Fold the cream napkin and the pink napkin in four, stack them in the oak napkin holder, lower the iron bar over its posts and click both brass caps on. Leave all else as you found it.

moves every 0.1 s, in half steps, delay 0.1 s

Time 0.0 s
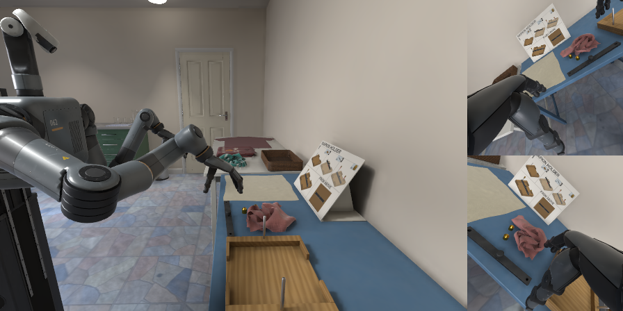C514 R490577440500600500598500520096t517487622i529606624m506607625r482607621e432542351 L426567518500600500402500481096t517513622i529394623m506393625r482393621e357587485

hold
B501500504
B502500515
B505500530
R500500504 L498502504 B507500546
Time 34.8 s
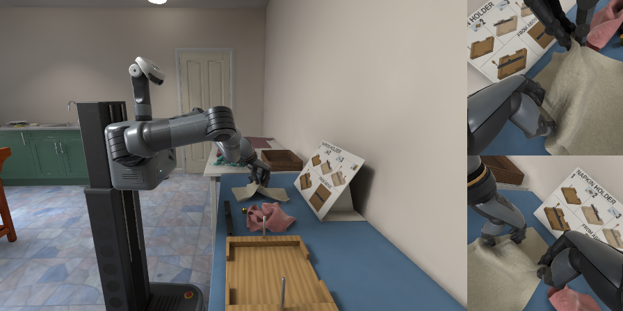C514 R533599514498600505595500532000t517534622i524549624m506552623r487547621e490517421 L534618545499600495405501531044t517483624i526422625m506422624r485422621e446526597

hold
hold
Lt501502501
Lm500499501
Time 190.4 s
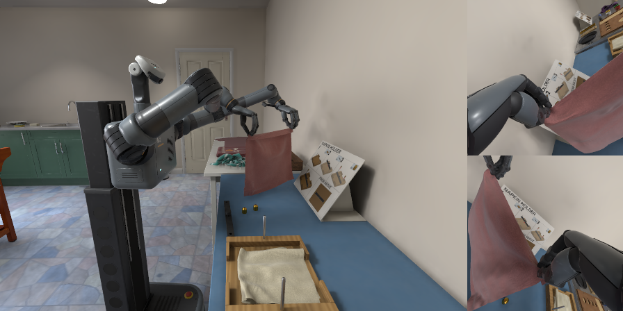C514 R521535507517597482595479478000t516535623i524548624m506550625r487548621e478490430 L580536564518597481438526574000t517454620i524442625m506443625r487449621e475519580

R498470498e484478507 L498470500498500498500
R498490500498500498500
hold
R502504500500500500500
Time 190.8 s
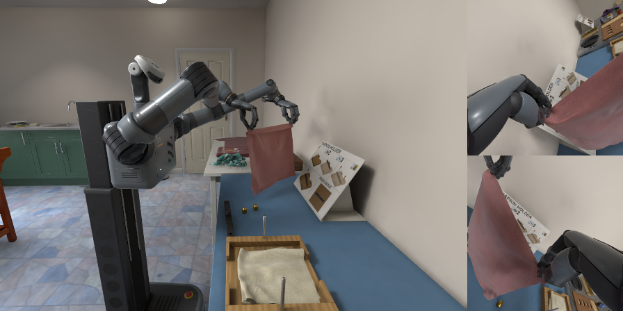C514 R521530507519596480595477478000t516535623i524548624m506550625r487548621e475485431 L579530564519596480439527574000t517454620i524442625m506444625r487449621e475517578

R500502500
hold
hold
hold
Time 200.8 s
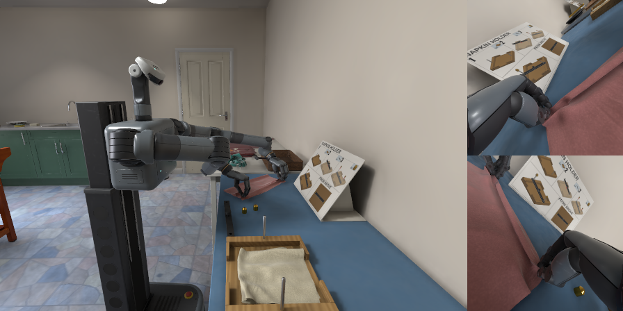C514 R514617517518597481595478478000t517535623i524548624m506550625r487547621e486543447 L572617574521595478439530574000t517453621i524443625m506444625r487450621e469551584

R500496498t500489501i502519502m500518500r498519500 L500498500t500522503i501488499m500488499r498479501
Rt500486501i502521500m500517500r499513500 L500496500t500525504i501487500m500486500r499485500
R500492500m500512500r499508499 L500492500r499491499
R500474502i501506499m500505500r500505500 L500474498502498502500t500507501i500497501m500496501r500497499
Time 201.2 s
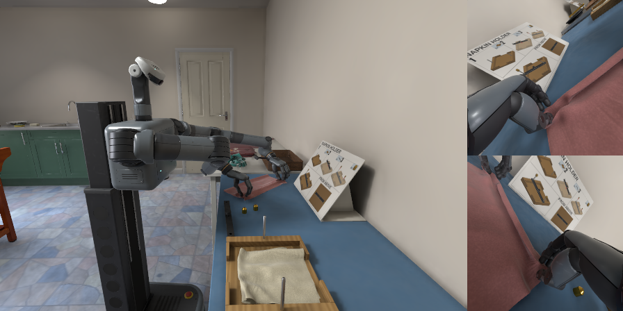C514 R514616517518596481595478478019t517529623i525564625m506565625r486565621e486543447 L573616575521595478439530574020t517470623i525433624m506433624r486433622e469551584

R500456504504500504500t500499500i500501500 L496456498504496506500t500501500
R501462518511500511500r500502500 L480462499511490513500i500501500m500501500
R502482538517500517500 L462480498517484519500m500501500
R501496562519500519500e489492529 L440494497519482521500
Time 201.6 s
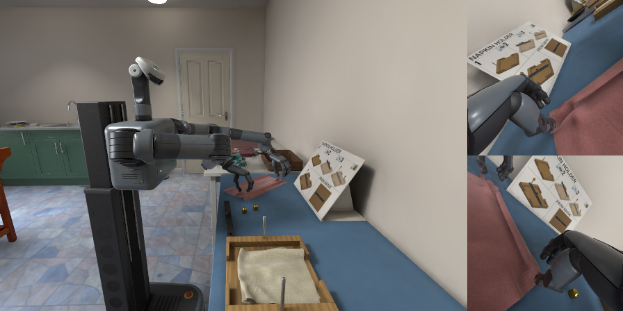C514 R514610519514598484596482477030t517523623i526570624m506570625r485570621e487540445 L571610575517597483435524572030t517477624i526430625m506429625r485430621e466545588

R500498580519500517500e481484549 L424498500517484521500
R500496578515500513500e477502549 L424498502513488517500
R499498564511500509500e476530539 L436500501511490513500
R502500536508500506500e487526519 L464500498
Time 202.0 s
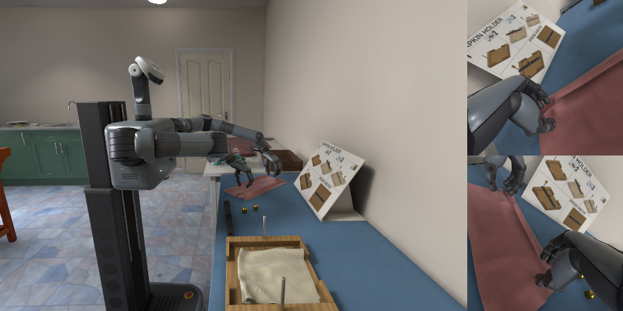C514 R514609534502600496597497476030t517524624i526570624m506570625r485570621e483540453 L556609576504600497425504566030t517477624i526430625m506430625r485430621e454533595

Re496512506
hold
hold
R498500500
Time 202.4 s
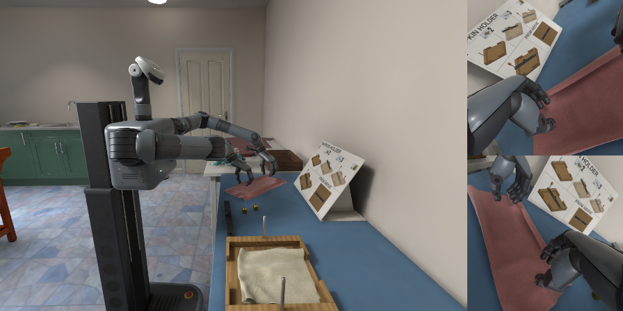C514 R514609539499600500597501475030t517524624i526570624m506570625r485570621e482543455 L551609576500600500423500564030t517477624i526430625m506430625r485430621e451530596

hold
hold
R498498500
hold
hold
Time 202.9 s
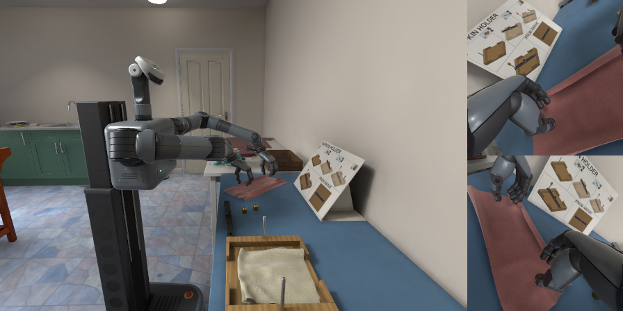C514 R514609539500600500597500476030t517524624i526570624m506570625r485570621e482543455 L551609576500600500423500564030t517477624i526430625m506430625r485430621e451530596

hold
R500500498500490500500e508486492 L500500498500492500500
R502502498500480500500e511472489 L502502498500482500500
R502506496500472498500 L502506498500476500500
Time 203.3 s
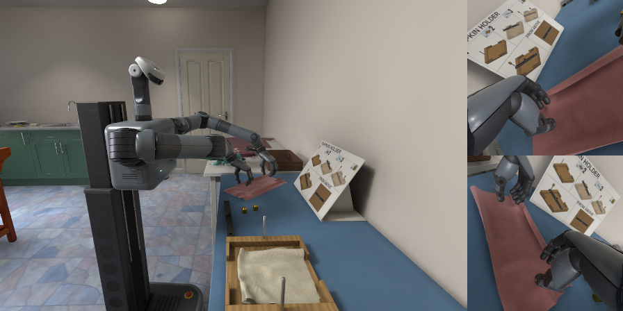C514 R514609539500600500598500480030t517524624i526570624m506570625r485570621e482542455 L552609576500600500421500561030t517477624i526430625m506430625r485430621e451530596

R502512496500468498500 L502510498500472500500
R502518496500466500500 L500518496500470500500
R502522498500468500500 L500522498500472498500
R500524500500474500500 L500524498500478498500
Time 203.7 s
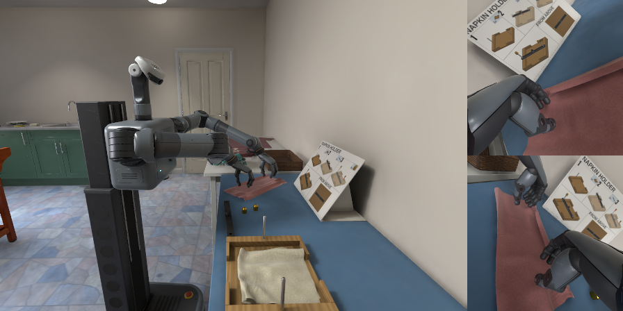C514 R514612538500600500600500504030t517524624i526570624m506570625r485570621e485539450 L552612575500600500410500543030t517477624i526430625m506430625r485430621e450529597

R500524500500482500500 L500524498500484498500
R500526500500490500500 L500526498
R500526500 L500526500498496500500
R498518500 L498518500
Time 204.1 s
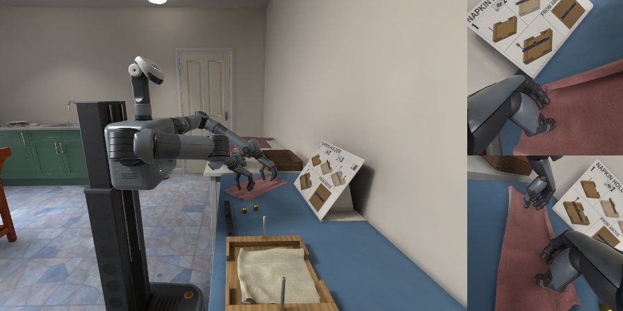C514 R515617538501600499599499515030t517524624i526570624m506570625r485570621e486541447 L552618575501600500406501534030t517477624i526430625m506430625r485430621e449530597

L498506500500500500500
hold
R502502500t500499500 L500504500
R500502502 L500504502
R494502506 L492504508
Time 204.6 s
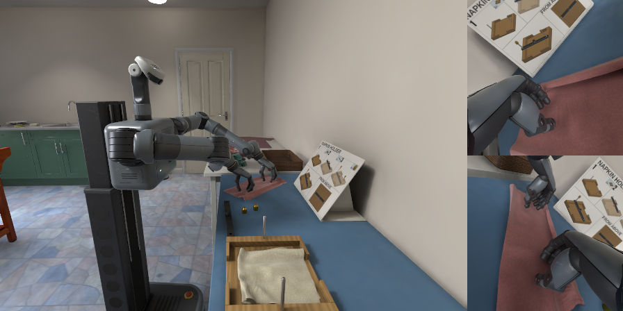C514 R514619538501600500599499515029t517524623i526570624m506570625r485570621e486543447 L552619575501600500406501534029t517476624i526430625m506430625r485430621e450531597

R487502513 L487504515
R483502519 L483504519
R481502521 L481504519t500502500
R481502519t501498501 L481504519
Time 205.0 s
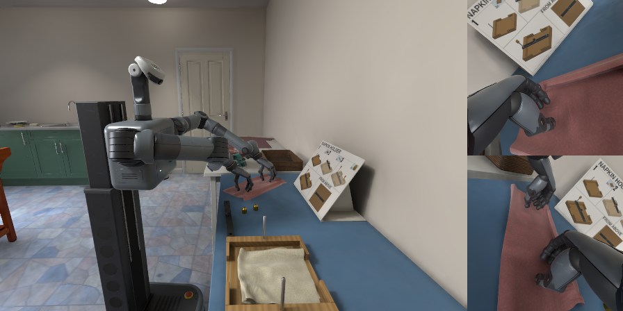C514 R512619541501600500599500515029t516524623i526570624m506570625r485570621e485543449 L550619577501600500406501534028t517475623i526430625m506430625r485430621e448530597

R485502517 L481504517t500503500
R491502511
L494504506
Lt499503501
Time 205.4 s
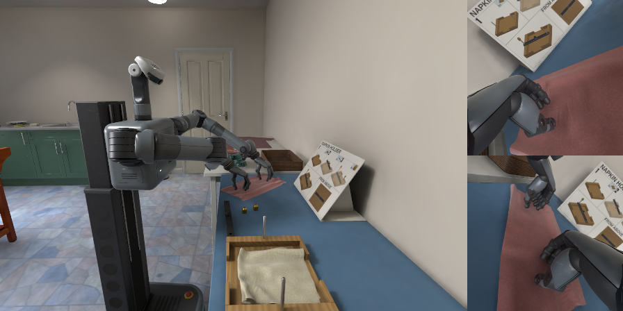C514 R509619544501600500599500515030t517523624i526570624m506570625r485570621e483544452 L547619580501600500406501534029t517476623i526430625m506430625r485430621e446528598

R498502500
Rt501499500
R500492502t501494500i500504500m500504500r500504500 L500492502t499508501i500495500m500495500r500495500
R500464502t501487499i501510500m500510500r499510500 L500466502t500515500i501490500m500490500r499490500
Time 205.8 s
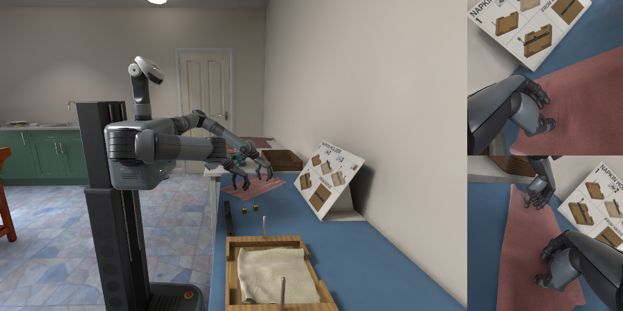C514 R509619544501600500599500515030t517523624i526570624m506570625r485570621e483544452 L547619580501600500406501534030t517476624i526430625m506430625r485430621e446528598

R502446500500492500500t500484499i501515500m500515500r499513500 L500448500500494500500t500517499i501485500m500485500r499487500
R504456498502478500500t499488500i501513500m500513500r499513500 L494456498500482500500t500511499i501487500m500487500r499488500
R508476500502466502500 L490476495498472500500t500505500
R514486503502462502500 L486486493498468500500
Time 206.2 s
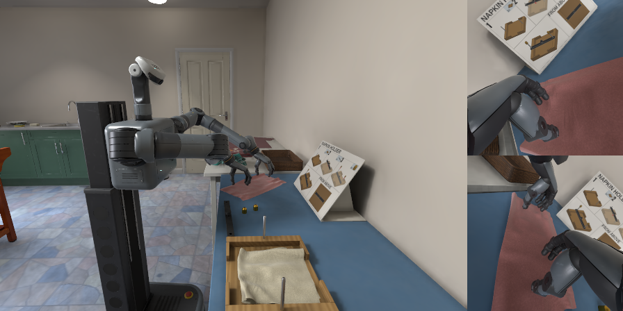C514 R509611544501600500597499523059t517508623i527584625m506584625r484583621e485540449 L546611581501600500404501528060t516493623i527416625m506416625r484417621e442524598

R522490505502462502500e513486475 L480490493496468500500
R528490507502462502500e509484478 L474490491496468500500r500499500
R534490506502462502500 L465490490498466500500
R538492506502462502500 L459492488498466500500
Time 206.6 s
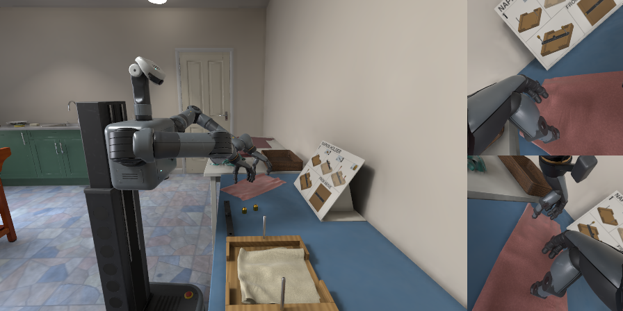C514 R514608545499600501587501549064t517506624i527587624m506587625r484587621e488537443 L542608579501600498400501505064t516494624i527413625m506413625r484413621e438521599

R546494508502462500500 L453498484496468500500
R553494511502462500500 L449496485496468500500
R557496513502462502500 L443496483498468500500e468478494
R563496515502462502500 L437498481498468500500
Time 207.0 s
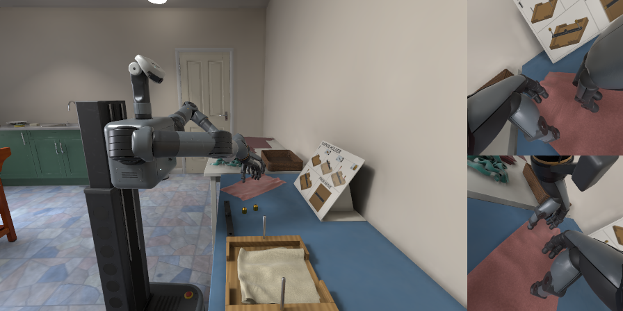C514 R523607547498600501570501572064t517506624i527587624m506587625r484587621e488537442 L532607577502600497402501480064t516494624i527413625m506413625r484413621e432515598

R565496515502464500500 L439498479496470500500
R555498513502472500500 L447500483496474502500
R538502508500480500500 L459502488498482502500
L480500495
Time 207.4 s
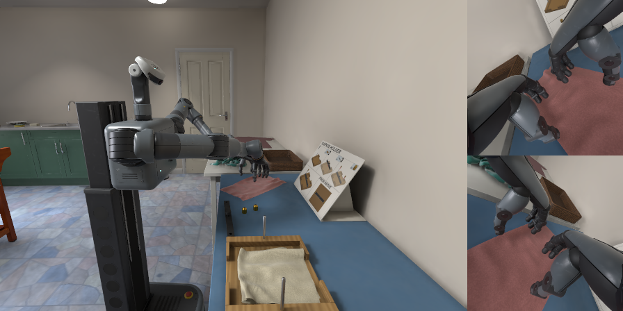C514 R536606550495600502550500587064t517506624i527587624m506587625r484587621e485541450 L520606573503600496409501459064t516494624i527413625m506413625r484413621e425511597

R506500500500496498500
hold
hold
R498510502500510500500 L500512502
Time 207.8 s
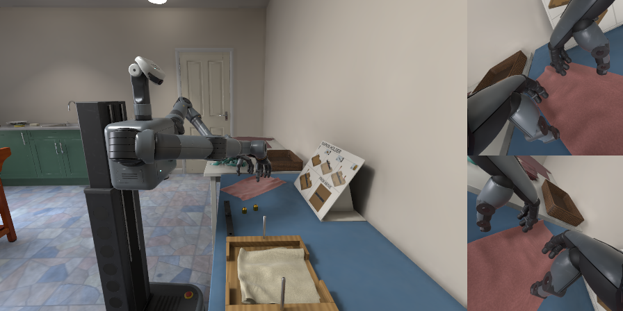C514 R539606550496600502545500589064t517506624i527587624m506587625r484587621e483542453 L517606572502600496410500456064t516494624i527413625m506413625r484413621e424510596

R498522502502520500500 L498524504
R498534502502522500500 L496534504500500498500
R500542502500522498500e494508508 L498540502
R500540502500516498500 L498540500
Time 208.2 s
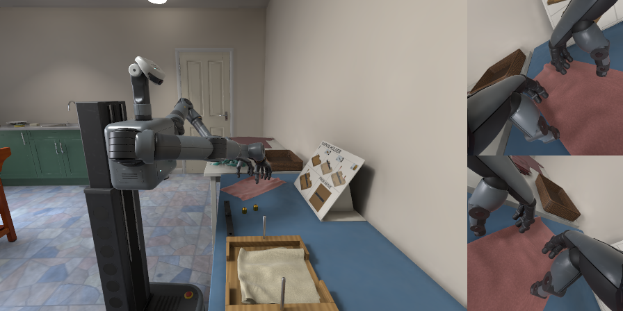C514 R538610551496600503555500583064t517506624i527587624m506587625r484587621e483543453 L517611573503600496410501456064t516494624i527413625m506413625r484413621e426512597

R500534500 L500534500
R500530498 L500530500
R500528498 L500528498
R500518500 L500516500r500502500
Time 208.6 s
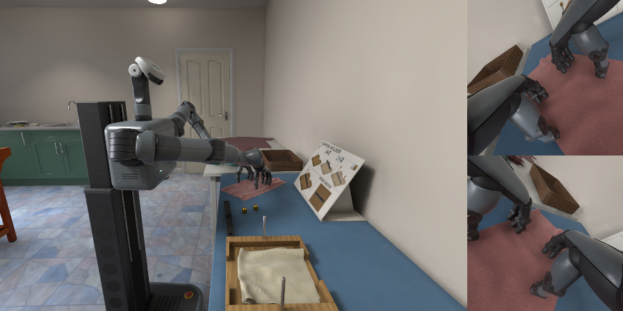C514 R538618551497600503561499579064t517506624i527587624m506587625r484587621e481546455 L517619573503600496410501456064t516494624i527413625m506413625r484413621e429516598

L498516500t501495500i500502500m500501500r500505500
Lt501491500i500505500m500503500
Lt501490500m500504500r500504500
Lt501492500r500503500
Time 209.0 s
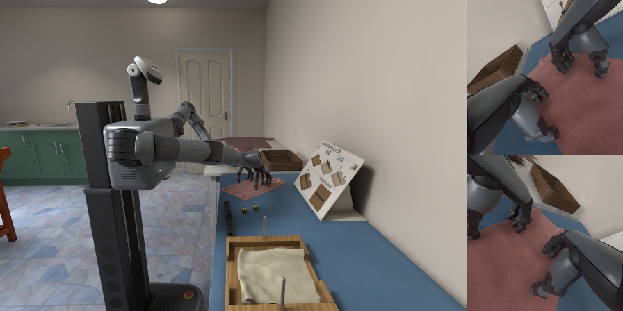C514 R538619551497600503561499579064t517506624i527587624m506587624r484587621e481547456 L517619573503600496410501456063t516493624i527415625m506413624r484417621e430517599

Rt500504499i500495500m500496500r500496500 Lt501488500i500504500m500505500r500503500
Rt500505500i499494500m500495500r500495500 Lt502477498i499511499m500509500r500503500
Lt503465494i499517498m500512499r500503500
R502514502500500502500t500507500i500495500m500495500r500495500 Lt503466492i499517497m500513498r500505500
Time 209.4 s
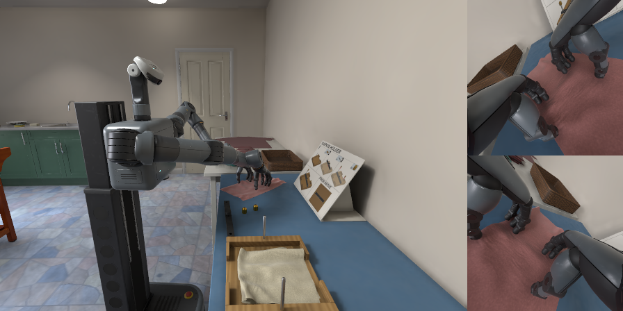C514 R538619551497600503561499579061t516507623i527583624m506586624r484584621e481547456 L516619573503600496410501456051t516487624i526421625m506417624r484420621e430517599

Rt501506500i500495500m500495500r500495500 Lt503475492i499515496m500514498r501509500
Ri500495500r500495500 Lt501486495i499513497m500513499r501511500
Rt501506500i500495500m500496501r500495500 Li499510498m500511500r501510500
Rt501506500i500495500m500496501r500495500 Lt501493498i499510498m500509500r501508500
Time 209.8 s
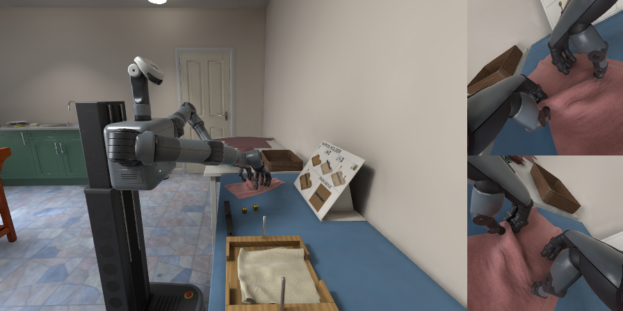C514 R538619551497600503561499579054t516508623i526577624m506582624r485578621e481547456 L517619573504600496410502457002t519454616i525438622m506431622r485429621e430517599

Rt501506500i500496500r500495500 Lt501491497i499511497m500509499r501507500
Rt500506500i500496500m500496500r500495500 Lt501490496i499512496m500509499
Rt500506500i500496500m500496500r500495500 Lt501488495i499513495m500509498r500505500
Rt500507500i500496500m500496500r500495500 Li499514495m500509498
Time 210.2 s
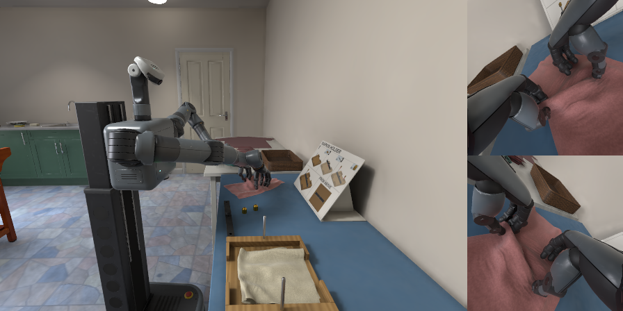C514 R538619551497600504561499579048t516511623i526572624m506579624r485572621e481547456 L517619573504600496410502457000t519454618i525439623m506436623r486438621e430517599

Ri500496500m500496500r500495500 Lt501487494m500509498r500503500
Ri500496500r500495500 Li499515495r500502500
Rt501507500i500496500m500496500r500495500 Li499516495m500510498r500502500
Ri500496500m500496501r500495500 Lt501486494r500502500
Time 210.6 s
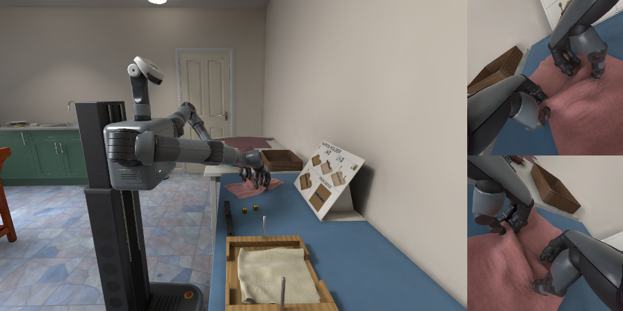C514 R538619551497600503561499579042t516513623i525567624m506575624r486566621e481547456 L517619573505600496410503457000t519454618i525439624m506437623r486441621e430517599

Ri500496500r500495500 Li499516494m500510497r500502500
Rt501501500i500496500m500496500r500495500 Lt501484493i499517494m500510497r500502500
Ri500495500m500496500r500495500
Ri500495500m500496500r500495500 Lm500511497
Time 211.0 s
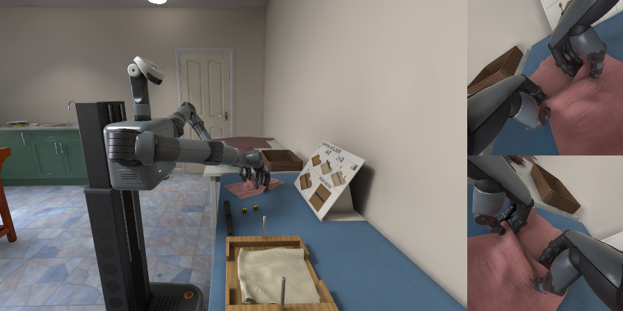C514 R538619551497600504561499579035t516515623i525563625m506572624r486560621e481547456 L517619573505600496410503457000t519454619i525439624m506438624r487443621e430517599

Ri500495500m500496501r500494500 Lt502483492i499518493r500501500
Ri499494500m500496501r500494500 Lm500511496
Ri499494500m500496501r501494500 Lr500501500
Ri499494499m500496500r501494500 Lm500511496r500501500
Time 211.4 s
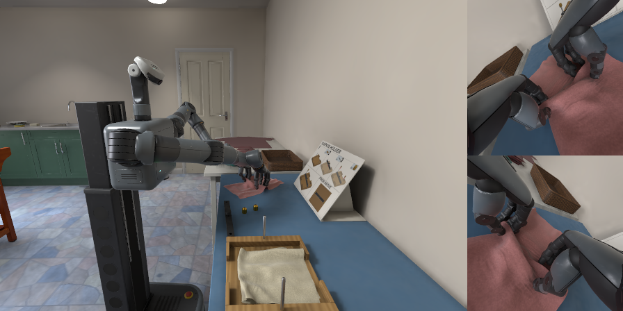C514 R538619551497600504561499579031t517515623i524558625m506567624r487554621e481548456 L517619573505600496410503457000t519455619i525439625m506439624r487445621e430517599

Ri499493499m500495500
Ri499493499m500495500
hold
Rm500496501
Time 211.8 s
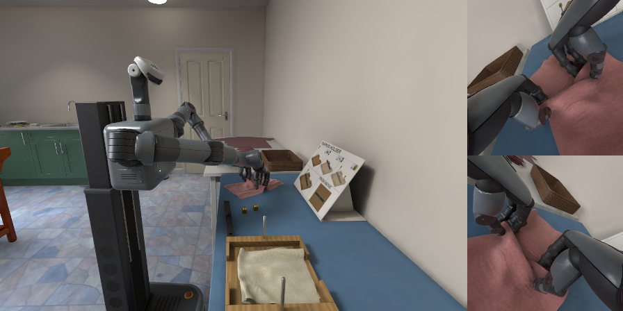C514 R538619551497600504561499579026t516515623i524552625m506562624r487548621e481548456 L517619573505600496410503457000t519455619i525439625m506439624r487445621e430517599

Rm500496500
Rt500506500m500501500r500502500
Rt501520498i499493497m500498499r500501500
Rt502532494i499486494m500494498
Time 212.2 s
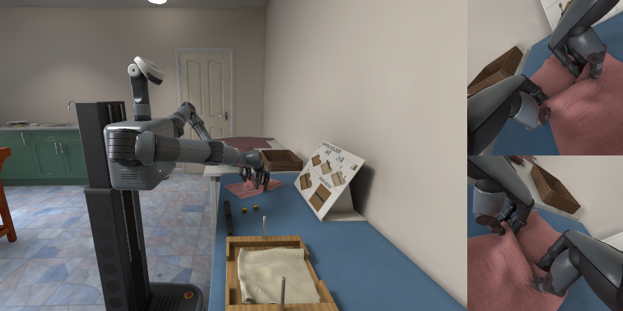C514 R538619551497600504561499579022t517515623i524548624m506559624r487548621e481548456 L517619573505600496410503457000t519455619i525439625m506439624r487445621e430517599

Rt504537489i499483491m500491497
Rt503529489m500491497r500499500
Rt504528489m500493498
hold
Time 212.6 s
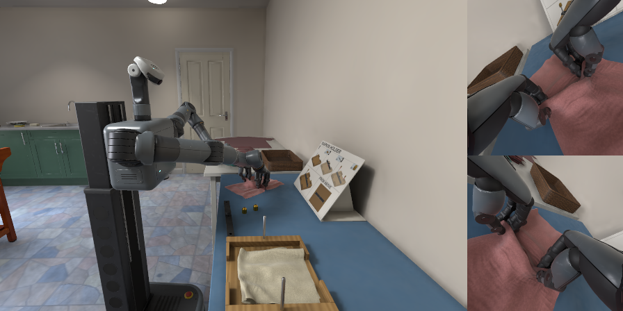C514 R538619551497600503561499579002t517530622i523545623m506552622r487549621e481548456 L517619573505600497410503457000t519455619i525439625m506439624r487445621e430517599

Rt504528490m500495499
Rt504528489m500495498
Rt504528489m500494498
Rt504528489
hold
Rt504529489m500494497
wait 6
R502486500 L496488502498498504500
R502456502498498502500 L498460502
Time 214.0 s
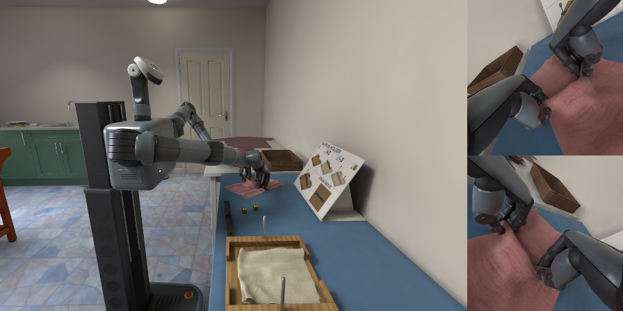C514 R538619551497600504561499579000t517532622i523547624m506551623r487548621e481548456 L517619573505600497410503457000t519455619i525439625m506439624r487445621e430517599

R502430502498488500500m500493497 L502432502498500502500t502482492i498519493m500510496r500501500
R496420500500476500500 L500420496m500510496
R496424498500476500500e508464494 L500426494t502481491r500501500
R496442502500480500500e502462500 L502442496i498520492m500511495r500501500
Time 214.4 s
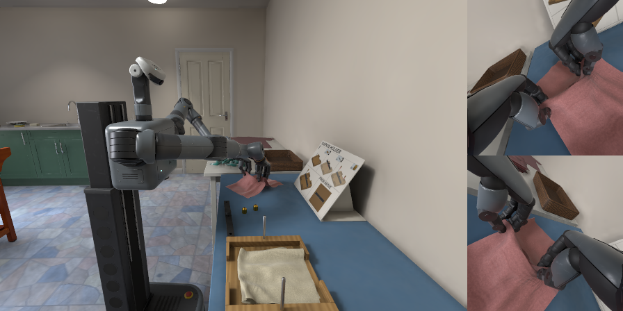C514 R538607551496600502554500584000t517532623i523547624m506551623r487548621e483541453 L517607573503600495410500456000t519455620i525439625m506440625r487446621e424510596

R500468504500488500500 L504468500r500501500
R500490502
Lm500511495
Lt502480490
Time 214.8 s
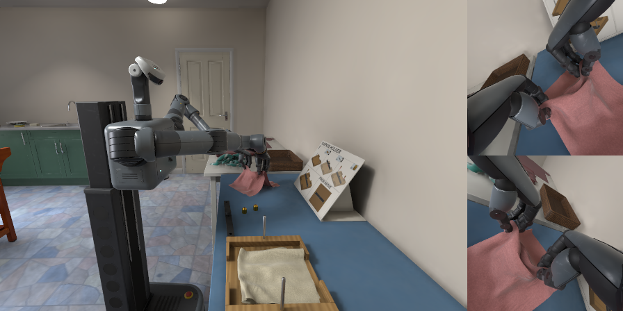C514 R538599552496600502546500589000t517532623i523547624m506551623r487548621e484536453 L517599573502600495410500456000t519455620i525439625m506441625r487447621e421506595

hold
Lr500501500
R500502500
R502504500
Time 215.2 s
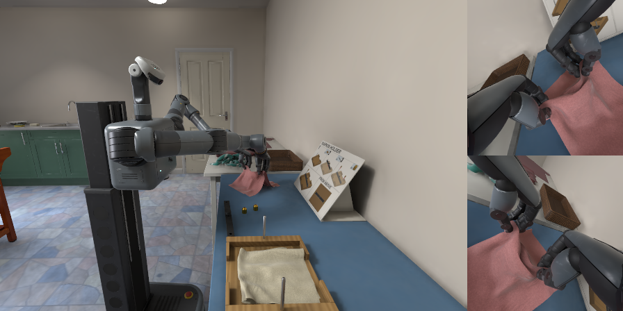C514 R538599552496600502546500589000t517532623i523547624m506551623r487548621e484536453 L517599572502600495410500456000t519455620i525439625m506441625r487447621e421506595

hold
hold
hold
R500518498500506500500 L504518502500506500500
R500536496500512500500 L508536506500512500500
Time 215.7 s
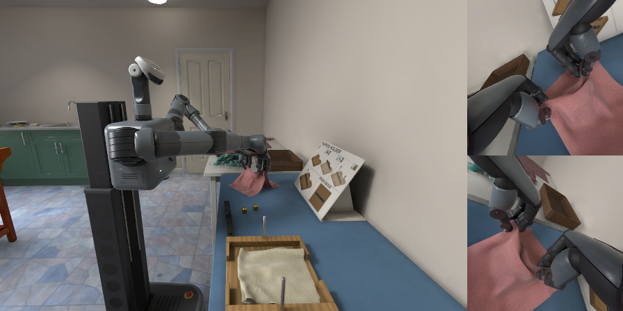C514 R538599552496600502546500589000t517532623i523547624m506551623r487548621e484537453 L517599572502600495410500456000t519455620i525439625m506441625r487448621e421506595

R500542496500512500500 L510542505500514500500
R500538496500512500500 L510538505500512500500
R498522498 L504522502
R498508498 L500506500
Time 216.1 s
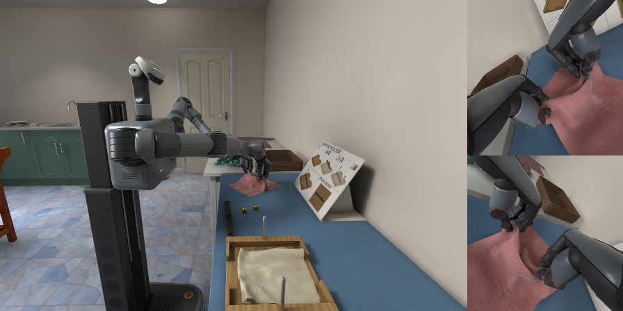C514 R538607551496600502553500585000t517532623i523547624m506551623r487548621e484540453 L519607574502600495407500464000t519455620i525439625m506441625r487448621e425510596

hold
hold
Lt502481491
R502498500t502520493i499491495m500499498r500505500 L500498500t500489495i499514494m500506496r500496500
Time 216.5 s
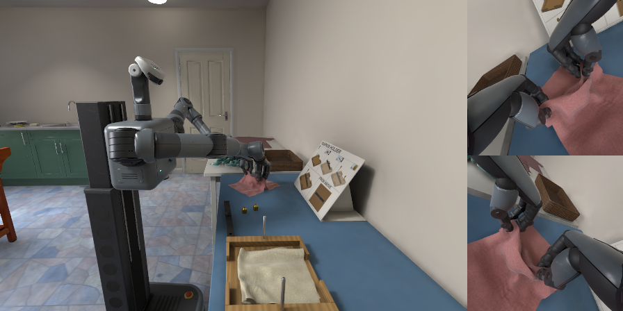C514 R538608551496600502554500584000t517532623i523547624m506551623r487548621e484540453 L519608574502600495406500465000t519455620i525439625m506441625r487448621e425510597

R500496500t501504499i501510502m500510501r499512500 Lt499507501i500501498m500497498r499489500
Rt500493501i502519501m500512500r498520500 L500496500t498519503i501493499m500491499r499484500
R500496498t500490501i502518501m500514501 Lt498522504i501491500m500491500r499488500
R500492498t500489502i501516500m500511501r499511500 L500492500r499492500
